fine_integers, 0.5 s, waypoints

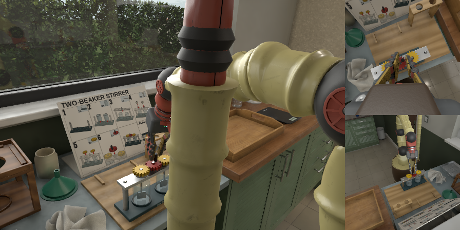R 502 115 188, 42 6 -90, 14 -99 0, 20. Base. Camera -194 260 601, 89 -25 -38, -25 -97 4
50199,11541,18826,-30254,-2036,-6795,2005,0,0,0

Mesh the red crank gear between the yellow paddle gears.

45810,10394,25414,-30224,-2089,-5862,6171,21,6,0
